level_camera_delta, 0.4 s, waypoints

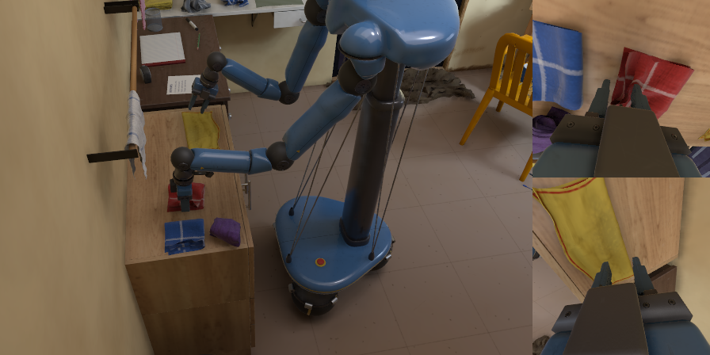R -271 1210 1609, -41 91 -8, -91 -42 -7, 40. L -275 1293 1167, -8 100 4, -17 -6 98, 40. Base. Camera 2124, 1 71 71, 100 -1 0

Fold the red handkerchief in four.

R500500499500500501500 L507464506500500500500 B500500500
